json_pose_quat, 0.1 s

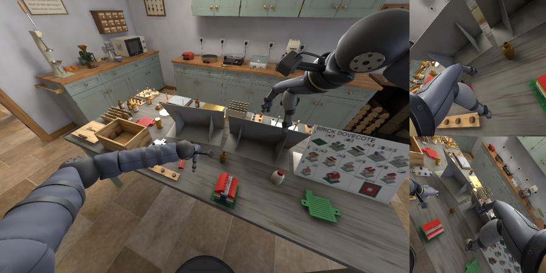R 460 -204 481, -1 0 -100, 99 14 -1, 89, tips 15 -5 124, 24 99 125, 6 99 125, -10 40 66, -22 39 60. L 575 44 127, -1 0 -100, -99 17 1, 96, tips 15 12 123, 24 -106 124, 7 -107 125, -10 -41 66, -22 -40 59. Base. Head 0 43. Camera 133 0 713, 73 0 -68, 0 -100 0
{"right": {"position": [0.460, -0.204, 0.481], "rotation": [0.003, -0.658, -0.753, 0.003], "gripper": 0.089, "thumb": [0.015, -0.005, 0.124], "index": [0.024, 0.099, 0.125], "middle": [0.006, 0.099, 0.125], "ring": [-0.010, 0.040, 0.066], "little": [-0.022, 0.039, 0.060]}, "left": {"position": [0.575, 0.044, 0.127], "rotation": [0.003, 0.645, -0.764, -0.002], "gripper": 0.096, "thumb": [0.015, 0.012, 0.123], "index": [0.024, -0.106, 0.124], "middle": [0.007, -0.107, 0.125], "ring": [-0.010, -0.041, 0.066], "little": [-0.022, -0.040, 0.059]}, "base": [0.000, 0.000, 0.000], "head": [0.000, 0.751]}

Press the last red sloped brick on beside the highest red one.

{"right": {"index": [0.024, 0.099, 0.126], "middle": [0.006, 0.099, 0.126], "little": [-0.021, 0.039, 0.060]}, "left": {"position": [0.612, 0.090, 0.110], "rotation": [0.004, 0.671, -0.742, -0.002], "thumb": [0.015, 0.013, 0.122], "index": [0.024, -0.107, 0.123], "ring": [-0.010, -0.040, 0.066], "little": [-0.021, -0.040, 0.059]}, "head": [0.002, 0.751]}
